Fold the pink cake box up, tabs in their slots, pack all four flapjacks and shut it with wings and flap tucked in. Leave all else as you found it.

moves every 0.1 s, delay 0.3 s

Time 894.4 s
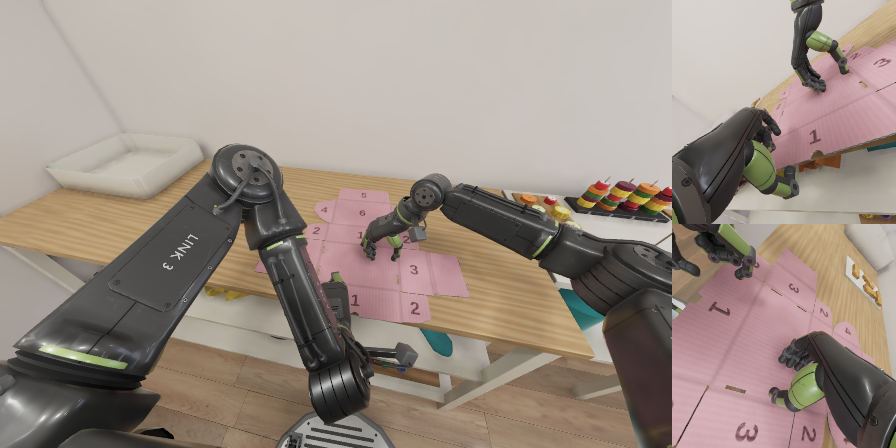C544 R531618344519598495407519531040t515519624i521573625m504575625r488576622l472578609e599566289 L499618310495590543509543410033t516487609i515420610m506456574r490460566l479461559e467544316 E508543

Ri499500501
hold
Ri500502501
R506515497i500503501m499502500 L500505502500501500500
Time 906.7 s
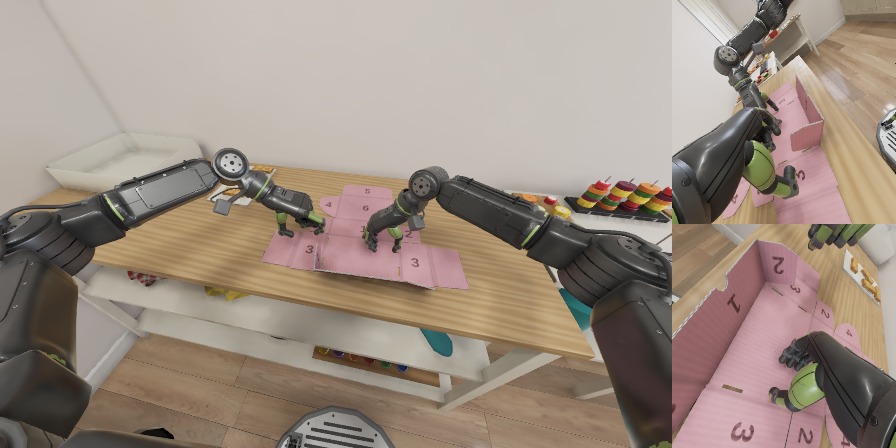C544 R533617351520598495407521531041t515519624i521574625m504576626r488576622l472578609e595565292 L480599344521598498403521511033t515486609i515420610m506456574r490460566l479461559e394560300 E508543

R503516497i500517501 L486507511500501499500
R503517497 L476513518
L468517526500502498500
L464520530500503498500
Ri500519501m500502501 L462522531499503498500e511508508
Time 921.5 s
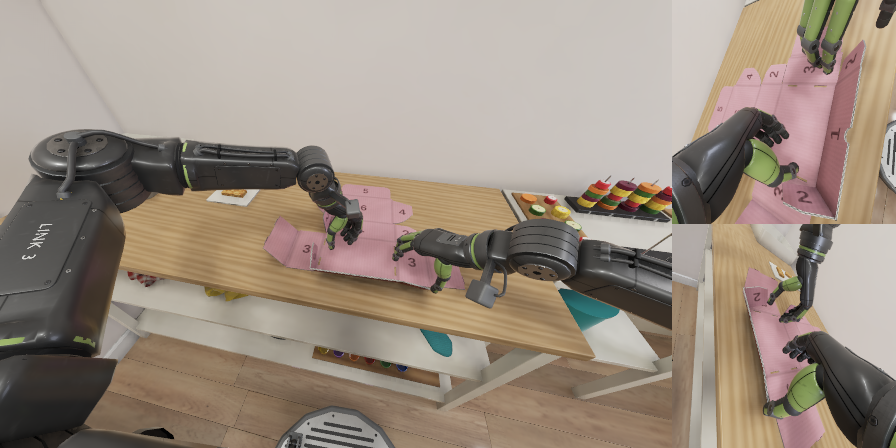C544 R543600316488598513438482576083t515498624i521596625m504596625r487596622l473595607e628561249 L502607343480597487421476443041t515481624i521425625m504425625r488424622l472422609e421540314 E508543

R500500498
hold
hold
hold
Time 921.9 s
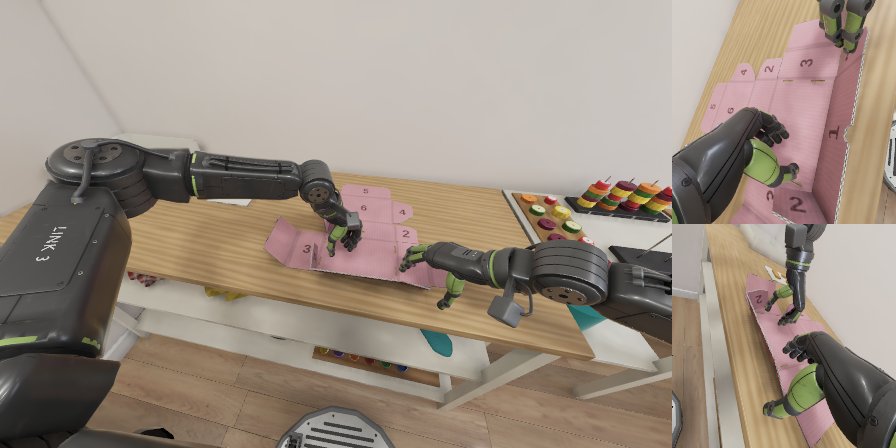C544 R544601312482598509441482578083t515498624i521596625m504596625r487596622l473595607e630561244 L502610343480597487421476443041t515481624i521425625m504425625r488424622l472422609e422541314 E508543

hold
L498498498
hold
hold
hold
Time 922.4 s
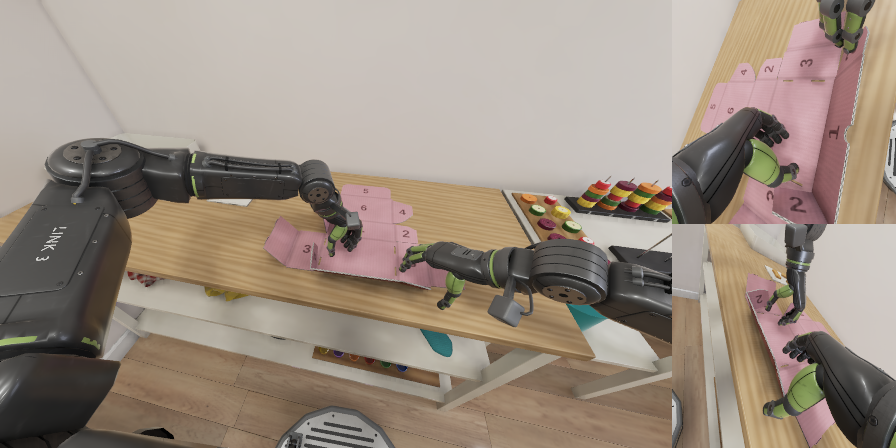C544 R544601312482598509440482578083t515498624i521596625m504596625r487596622l473595607e630561245 L502610343480597487421476443041t515481624i521425625m504425625r488424622l472422609e421541314 E508543

hold
Rt500498500i499502500m500490499r500496500l499502499
Rt500495500i497506500m501469488r500475495l501488503
Rt500492499i495508499m502453466r501451476l505459496
Rt500493499i495506498m502463457r502452452l506446471
Rt500495499i497503499m502481464r503474454l504462452
Rr502493471l502488459
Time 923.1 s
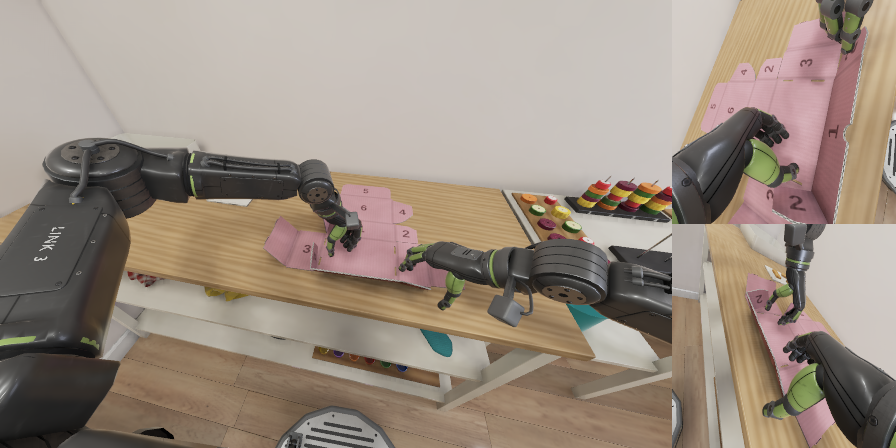C544 R544601312482598509440482578075t515493624i518603625m504562611r486568615l475577612e630561245 L502610343480597487421476443041t515481624i521425625m504425625r488424622l472422609e421541314 E508543

Rr500499490l500501483
Rm500500498l500502495
Rt500509502i500492502r500500498l500501497 L498502499
R498501500t500512502i500484500 L495511500
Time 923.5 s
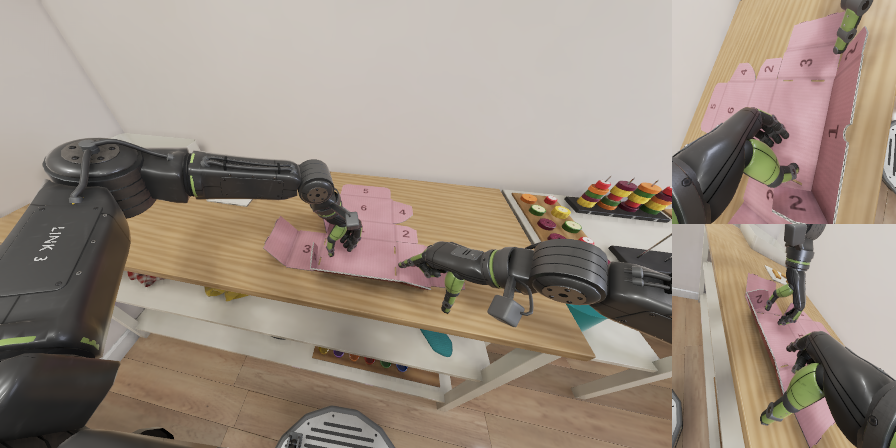C544 R544601312482598509440482578072t515488623i515605624m506544576r490541569l479538564e630561245 L502610343480597487421476443041t515481624i521425625m504425625r488424622l472422609e421541314 E508543

R498502501t500513501i500485498 L494518501
R497502501t500510498i500489492 L495518501
R497502501t500509492i500495492 L497515500
R498502501501501500500t500511485i500496492 L499513499
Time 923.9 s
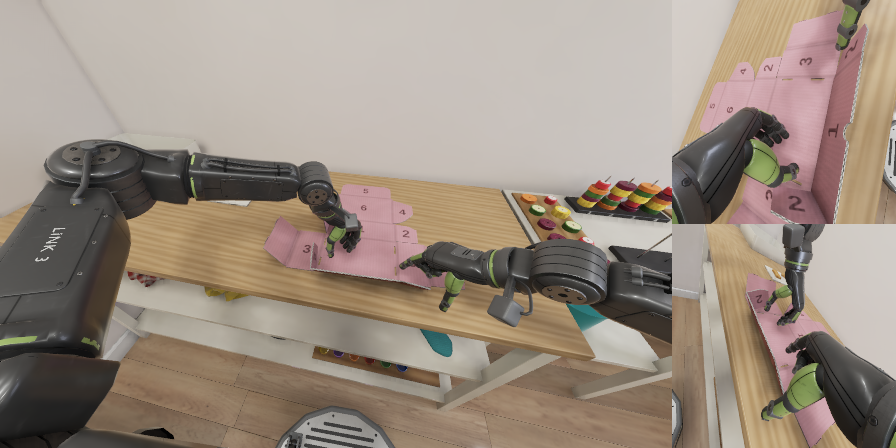C544 R544602312482598509440482578056t515497625i515592625m506544575r490540566l478539560e630561245 L501613343480597487421476444041t515481624i521425625m504425625r488424622l472422609e420543314 E508543

R498502501t500503494i500496493 L498513498500501500500
R497502501t500503493i500496494 Li500496501
R497503503t500504498i500496499m500500499r500500499l501500499 L496512497i500494502m500497501
R498503503501501500500t500502496i500500499m500499500r500499500 Li500492502m500496502
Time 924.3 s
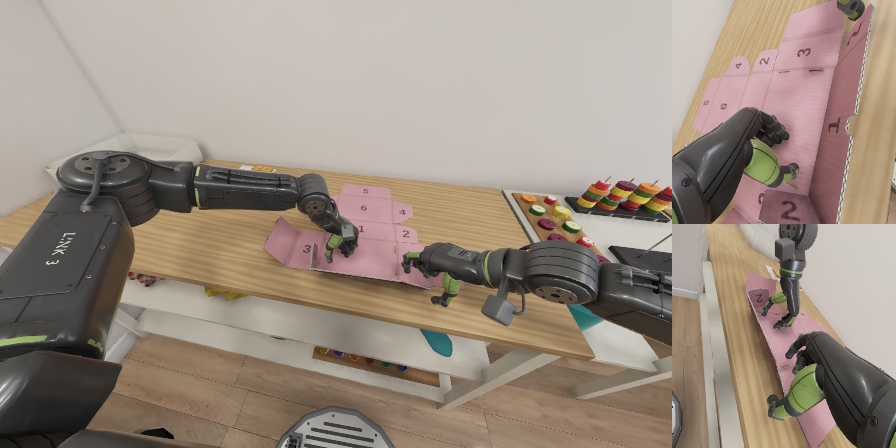C544 R543603313482598510441481579037t515512614i515583615m506544575r490540566l478539560e629562246 L501618345481597488421478443038t515481624i521429624m504427624r488424622l472422609e420546315 E508543

R498502502t500501497m500499500r500499500 Li500491502m500495502
Rt500499498r500500501 L495511496498500503500i501489502m500494502
Rr500501500 Li501488502m500493502
Rm500501500 Li501487503m500493503
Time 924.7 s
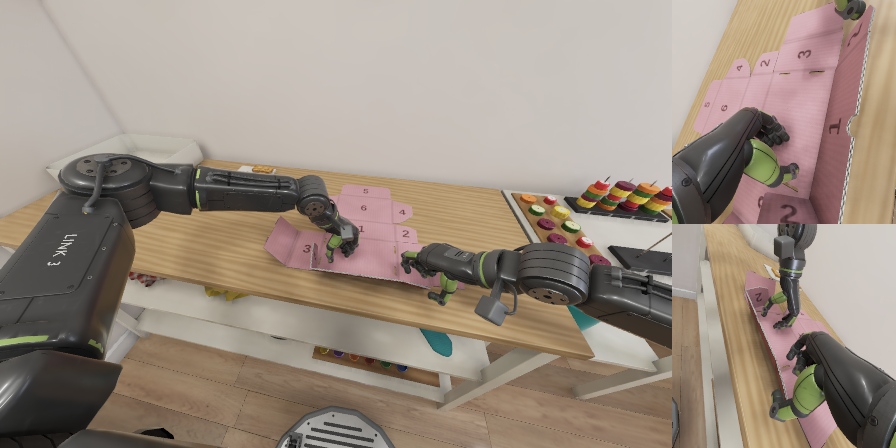C544 R543604314482598510442481579033t515514611i515580611m506543574r490540566l479539559e629563247 L502618345483598489420479444036t515481624i521431624m504428624r488424622l472422609e420546315 E508543

Li501486503m500492503
L496512497i501485503
Li501485502m499492502
Li501484502
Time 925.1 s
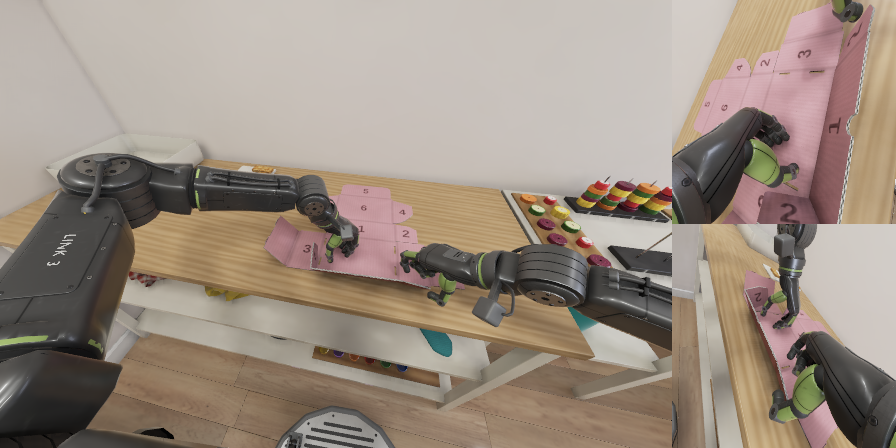C544 R542604314482598511442480579034t515513609i515581611m506544574r490540566l479539559e629563248 L501618345482598489420479444038t515481624i521430625m504427625r488424622l472422609e420546315 E508543

Li501483501m499492502
Li501482501
hold
R500500503 Li501481501m499492502
R501500503 Li501480501
Lm500492502
Li501479500
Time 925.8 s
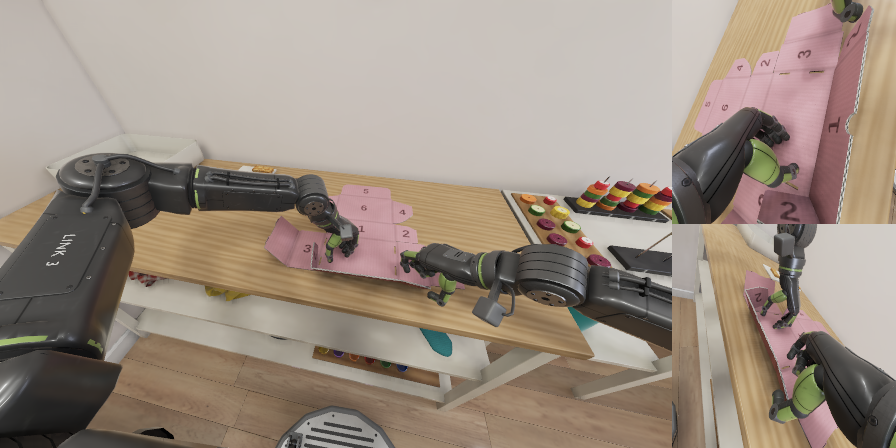C544 R543604315482598511442480579034t515513609i515581611m506544574r490540566l479539559e629563248 L501617345482598489420479444039t515481624i521429625m504426625r488424622l472422609e420546315 E508543

Li501478500m500491502
hold
R500502502501501499500 L498512498i501478500
R500505504503502499500 L498510498i501477500
R500513508504503499500
R501523513506504498500 L499510499
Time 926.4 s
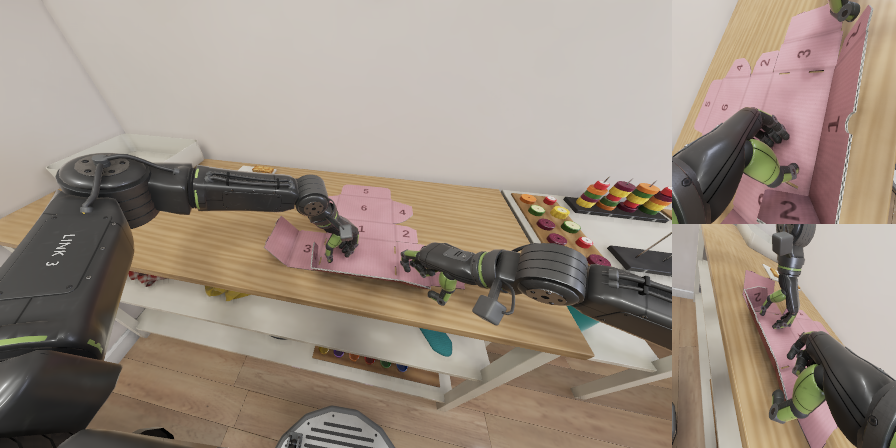C544 R543604315482598511442480579034t515513609i515581611m506544574r490540566l479539559e629563248 L501617345482598489420479444040t515481624i521427625m504424625r488424622l472422609e420546315 E508543

R502526516505502498500 L499510499m499494502
R502524515503500499500
R502515517501496500500 Li501480501
R502504521500492500500 Lm499495503
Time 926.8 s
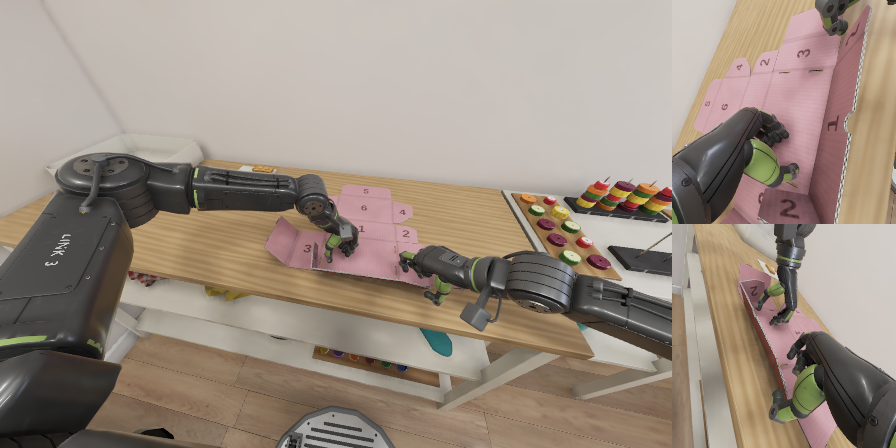C544 R543612319485597519445476580034t515513609i515581611m506544574r490540566l479539559e628568250 L501617345482598488420478444042t515481624i521424625m504423625r488424622l472422609e420546315 E508543

R501495524500489500500 Li501480501
R499490525500488500500
R494489524500487500500e492489522 Lm500496501
R487488523500486500500e489491526
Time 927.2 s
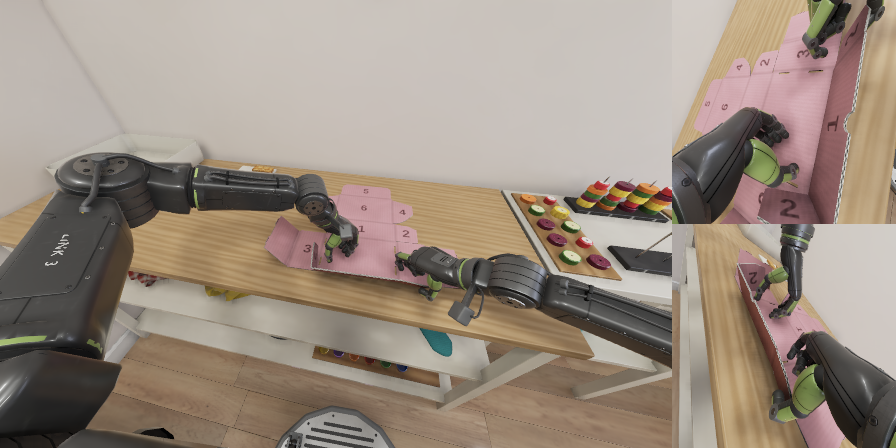C544 R544616327484597519439476575034t515513609i515581611m506544574r490540566l479539559e626568254 L501617345482598488420479444042t515481624i521424626m504423626r488424622l472422609e420546315 E508543

R478490519501484500500t499501500 Le506501502
R471493514500483500500 Li501481499
R467497507500483500500
R466500500500484500500 Lm500496500
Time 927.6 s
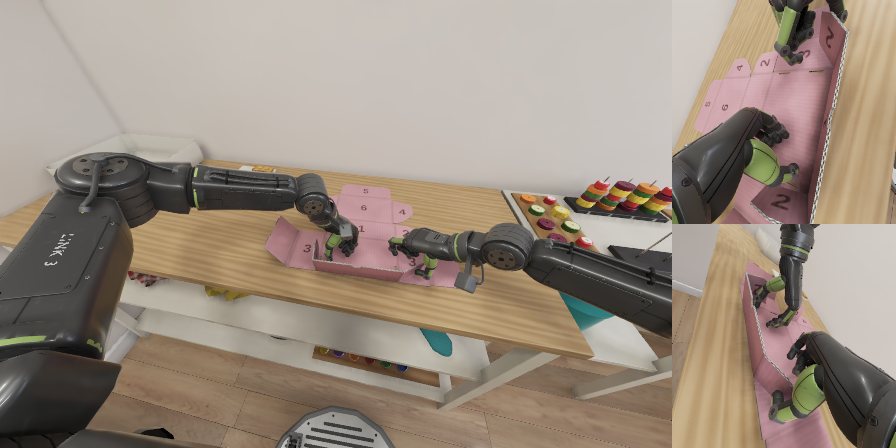C544 R540611336481597515425475561035t516512610i515581611m506544574r490540566l479539559e622565265 L501616345482598488420479444042t515481624i521425626m504424626r488424622l472422609e420545315 E508543

R468504492500484500500t500502499 Lm500496501
R471506486500484500500
R478508482500485501500t501501499 Li500481500
R484510480500487501500 Lm500497501
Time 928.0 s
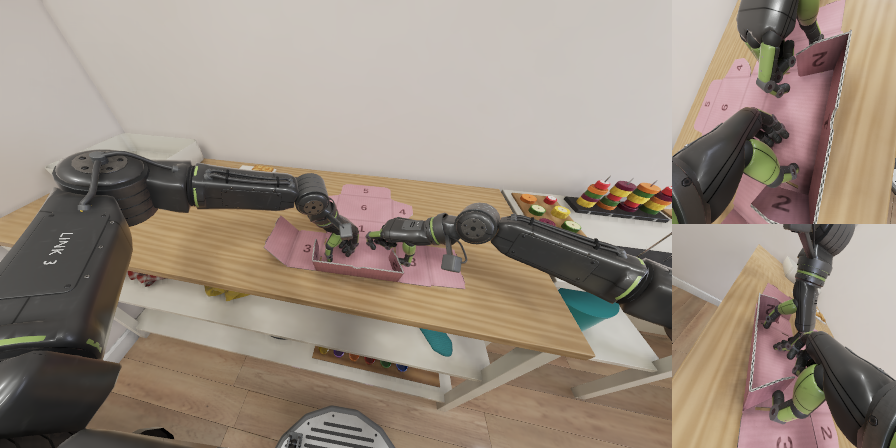C544 R526611338478597510412476541035t514513610i515581611m506544574r490540566l479539559e613568275 L501617345482598488420479444042t515481624i521425625m504424625r488424622l472422609e420545315 E508543

R492501485500491500500
R499485493e502490501
R504474496500501500500t501500501
R505472492500503500500t501499501
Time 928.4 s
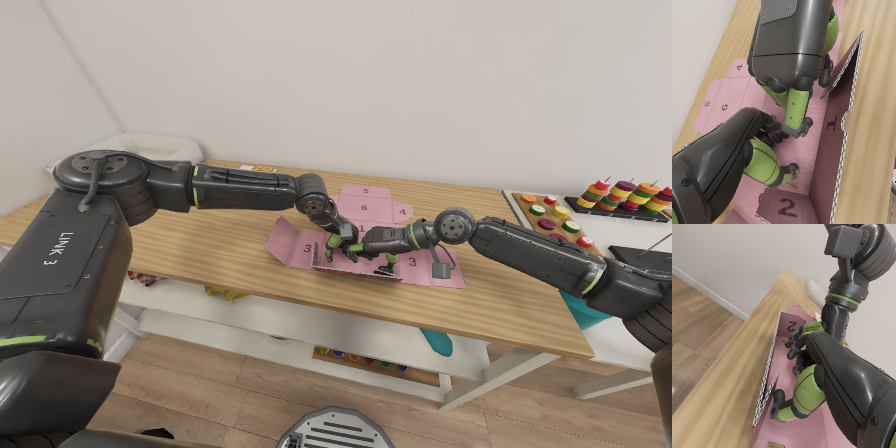C544 R517614330476597506406475522033t514514608i515581611m506544574r490540566l479539559e610571277 L501617345482598488420479444042t515481624i521424625m504424625r488424622l472422609e420545315 E508543

R511473492500503500500 Lm500498501
R522475498500502499500
R533483506499501499500 Li500482501
R540493514499499499500
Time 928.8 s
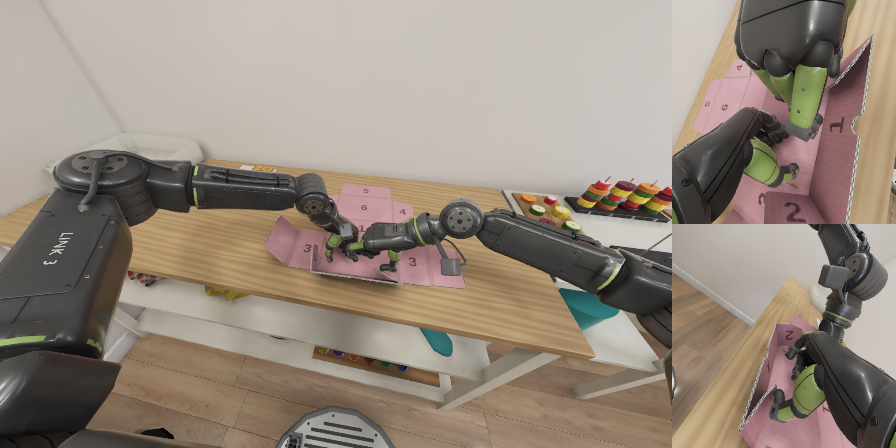C544 R519604327476597506406475522034t515514609i515581611m506544574r490540566l479539559e614565275 L501617345482598488420479444042t515481624i521424625m504424625r488424622l472422609e420545315 E508543

R542500517499498499500
R541501518499498499500e505499493
R534501515500498498500 Lm500499500
R525500511
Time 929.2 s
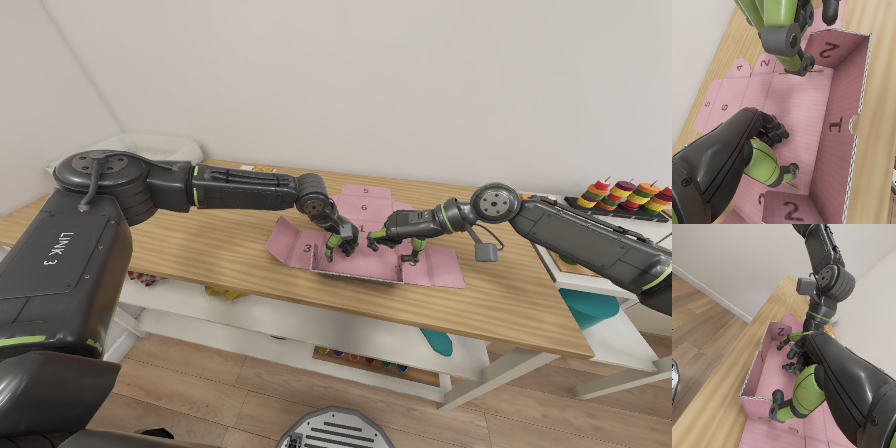C544 R535598331478597505405477522034t516513609i515581611m506544574r490540566l479539559e618564270 L501617345482598488420479444042t515481624i521425626m504424626r488424622l472422609e420545315 E508543

R515500507 Li500481500
R506500503
hold
hold
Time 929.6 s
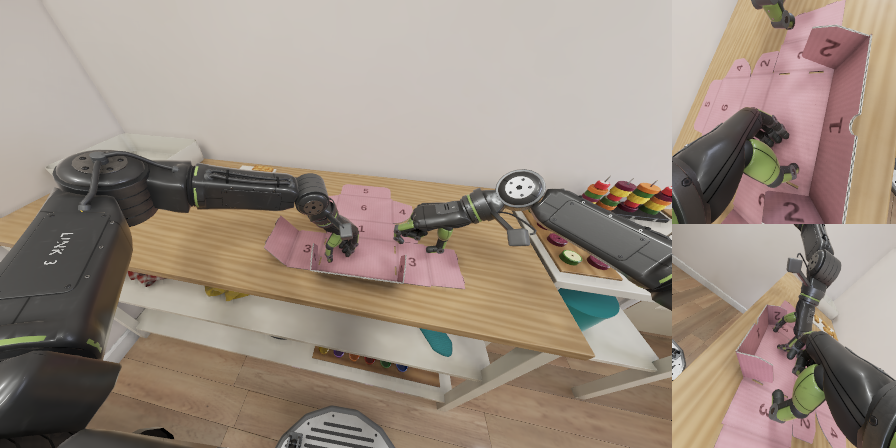C544 R546598336479598505405478521034t516513609i515581611m506544574r490540566l479539559e619564268 L501617345482598488420479444042t515481624i521425626m504424626r488424622l472422609e420545315 E508543

R502501501 Lm500501500
R511505502500499500500 L497513498
R523510502500499501500 L497515498
R535515503500499502500 L497515498
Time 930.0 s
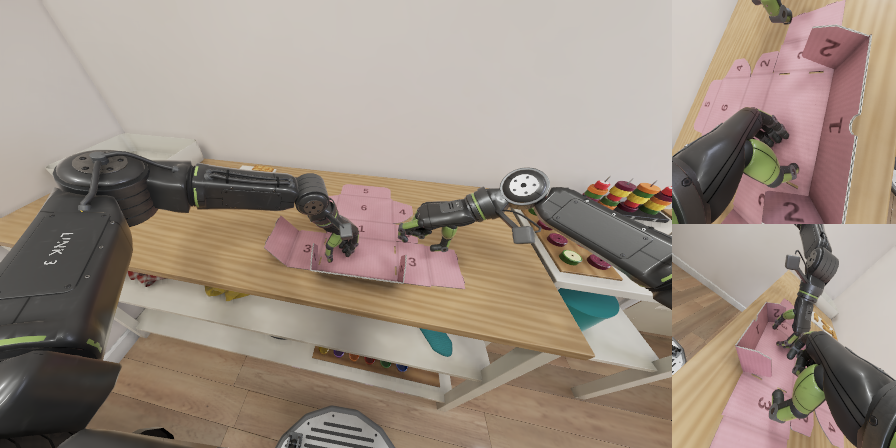C544 R547599336479598505404479521034t516513609i515581611m506544574r490540566l479539559e619564268 L501617345482598488420479444042t515481624i521425626m504424626r488424622l472422609e420545315 E508543

R544519504500498502500 Li501480500
R548522505500498502500e505506489
R545523505500498502500 Li501479500
R533527504500499502500 Lm500499500
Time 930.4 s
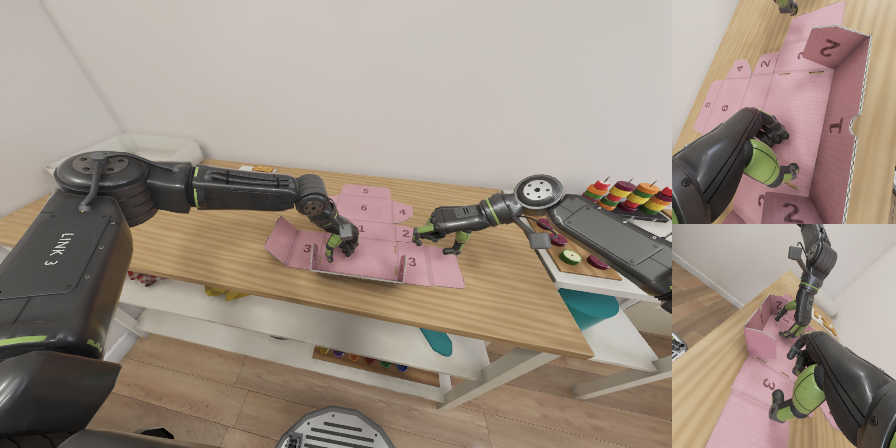C544 R561605337477597505405477519034t516513609i515581611m506544574r490540566l479539559e621567264 L501617345483598489420480444040t515481624i521426625m504425625r488424622l472422609e420545315 E508543

R518530503 Li501478500
R507527502
R501521501 Li501477500
R497511501
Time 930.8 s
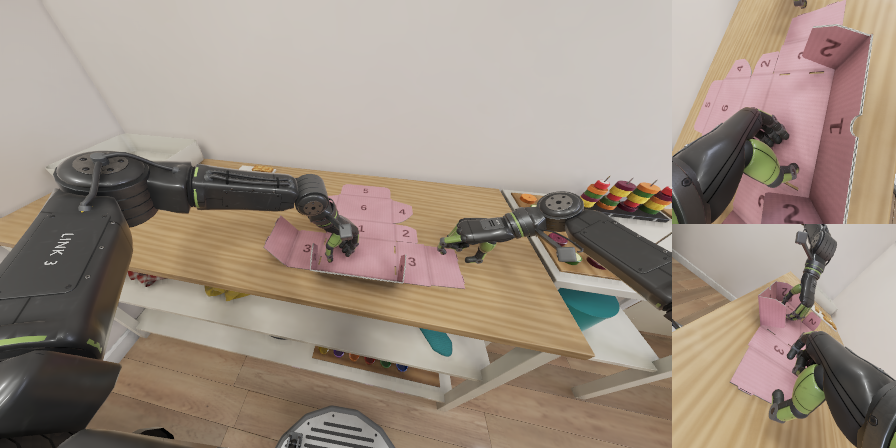C544 R576616338474596505405474517034t516513609i515581611m506544574r490540566l479539559e621571262 L501617345483598489420479444040t515481624i521427625m504425625r488424622l472422609e420545315 E508543

R494503501 Lm500498501
R492501501 Li501477500
R493501502t499500500
R494501502
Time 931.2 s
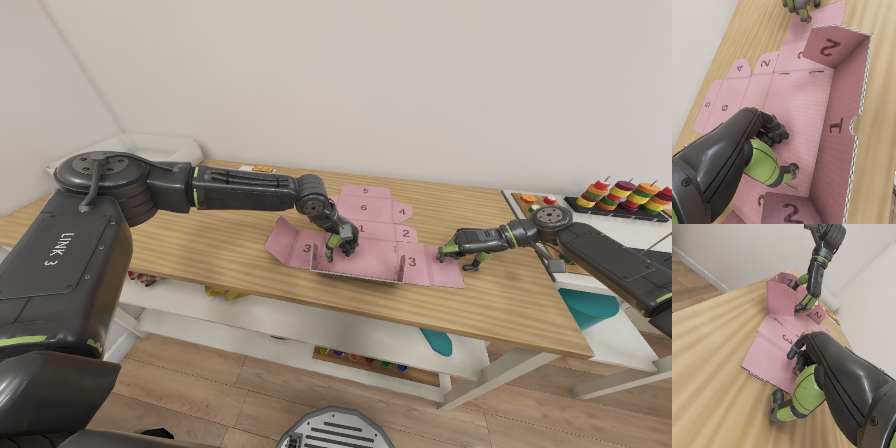C544 R576622339475597505405474517034t516514609i515581611m506544574r490540566l479539559e621573263 L501617345483598489420479444041t515481624i521426625m504425625r488424622l472422609e420545315 E508543

R494501502 Li501477500
R494501502
hold
hold
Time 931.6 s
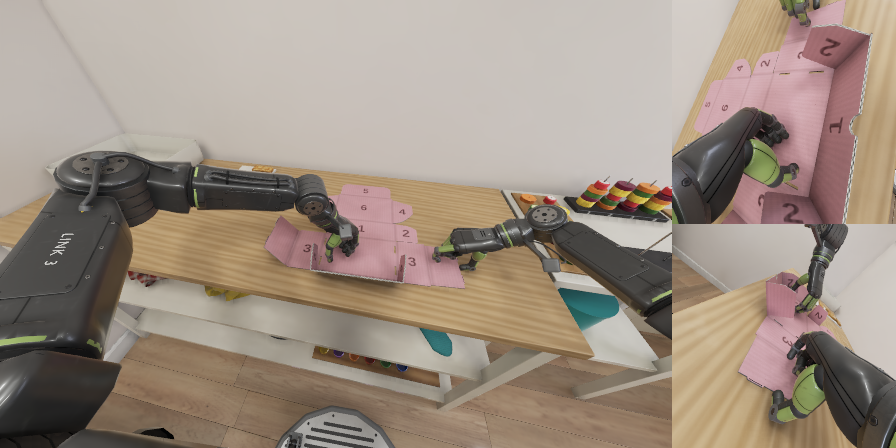C544 R574622339475597505405475517035t516512609i515581611m506544574r490540566l479539559e620573263 L501617345483598489420479444041t515481624i521426625m504425625r488424622l472422609e420545315 E508543

Rt499502500 Li501477501
R495501501
R495500501t499503500
R495499502
R495498502
R495496502t499504499 Lm499499501
R495493501
R494490501 Li502476500
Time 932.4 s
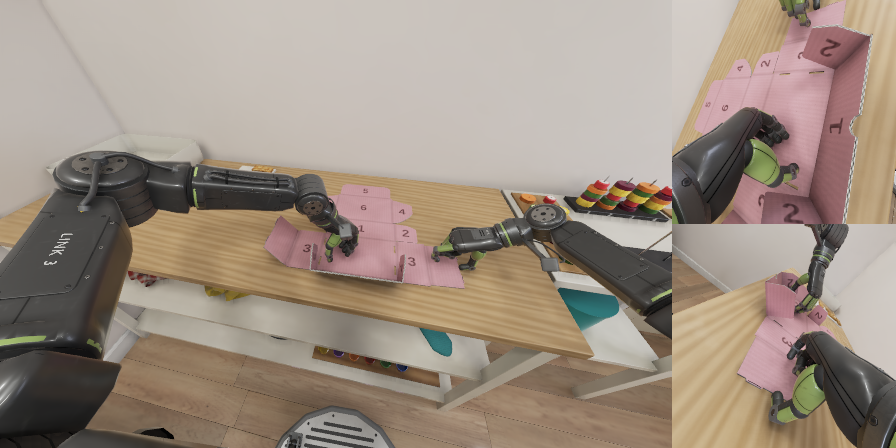C544 R573621339475597505405475517036t516511610i515581611m506544574r490540566l479539559e620573264 L501617345483598489420479444041t515481624i521426625m504425625r488424622l472422609e420545315 E508543

R493486502t499505498e501492502 Li502475500m500499501
R491481502t499506498
R486477503
R482476504t500506498 Li502474499
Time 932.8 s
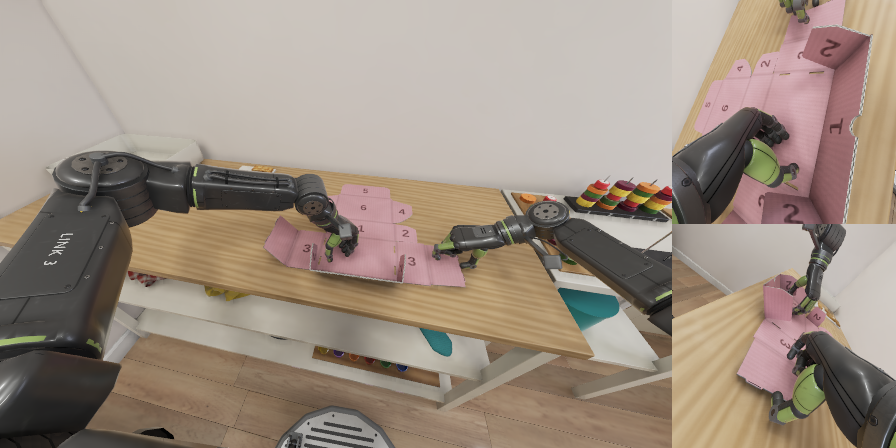C544 R573618339475597505405475517036t515511610i515581611m506544574r490540566l479539559e620571263 L501617345483598489420479444040t515481624i521427625m504425626r488424622l472422609e419545315 E508543

R476477504t500506498
R472481505t500506498
R471487505 Li502474499
R470492506 Lm500499500
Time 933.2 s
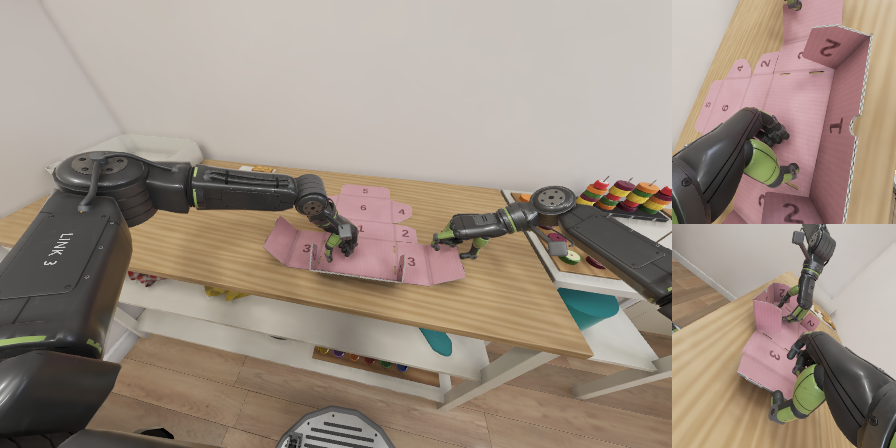C544 R568608340475597505405475517034t515514609i515581611m506544574r490540566l479539559e620568265 L501617345483598489420479444041t515481624i521426625m504425626r488424622l472422609e419545315 E508543

R470498506t500501501e493499510
R471503506e492500511 Li501474499
R474508505t501500501e492503510
R478510504t500500501
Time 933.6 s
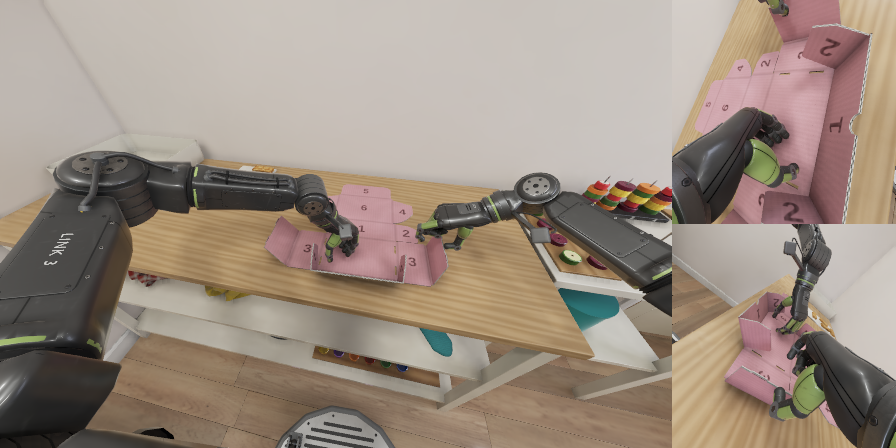C544 R556604342475597505405474517031t516517608i515581611m506544574r490540566l479539559e618567270 L501617345483598489420480444041t515481624i521425625m504424625r488424622l472422609e420545315 E508543

R493498501t501499501 Lm499500500
R509482499
R520475498t501499501
R523477501 Li500474499
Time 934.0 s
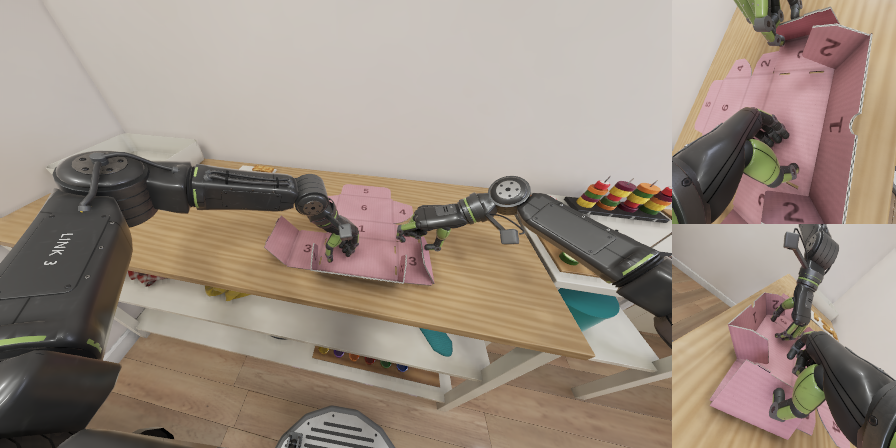C544 R548606343475597504405474517033t516515609i515581611m506544574r490540566l479539559e616568273 L501617345483598489420480444041t515481624i521425625m504424625r488424622l472422609e420545315 E508543

R519485518500503500500 Lm500500501
R512493535500507499500t499499500 Lm501500501
R506501537499507498500e484494520
R502503531499506498500 Lm501500500
